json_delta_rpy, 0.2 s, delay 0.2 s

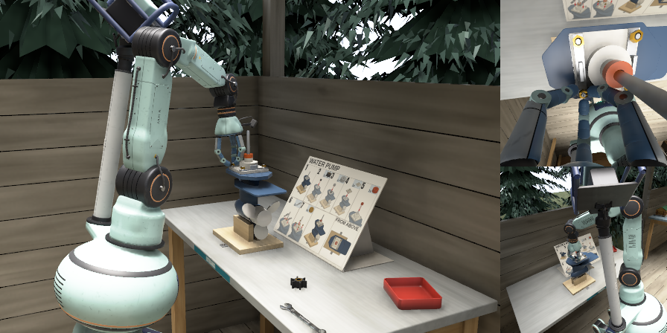R 305 134 996, 8 -10 -99, -60 -80 3, 17, tips 0 -17 147, 13 8 145, -15 9 146. Base. Camera -430 -1376 1313, 46 87 -20, 88 -47 0

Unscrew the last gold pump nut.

{"arm": {"position": {"x": -0.4, "y": 0.2, "z": -0.3}, "rotation": {"roll": 0.2, "pitch": -0.1, "yaw": 0.0}, "grip": 0.14, "index": {"index_x": 1.0, "index_y": 0.5, "index_z": 1.1}}}
